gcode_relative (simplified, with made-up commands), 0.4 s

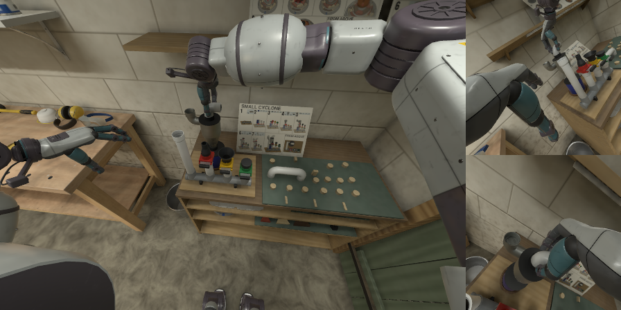R 697 175 382, 0 3 -100, 100 3 0, 36, tips 20 28 153, 30 85 155, 5 84 154. L 444 482 335, 36 -20 -91, -79 45 -41, 119, tips 21 14 152, 30 -130 154, 6 -130 154. Base. Camera 121 9 754, 65 7 -75, 11 -99 0

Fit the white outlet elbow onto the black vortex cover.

T1 G91 G1 X0.2 Y-0.1 Z-0.6 A0.0 B0.0 C0.0 S53.0
T1 M100 (thumb) 0.7 -7.6 0.1
T1 M100 (index) -0.1 9.9 0.1
T1 M100 (middle) -0.1 10.4 0.1
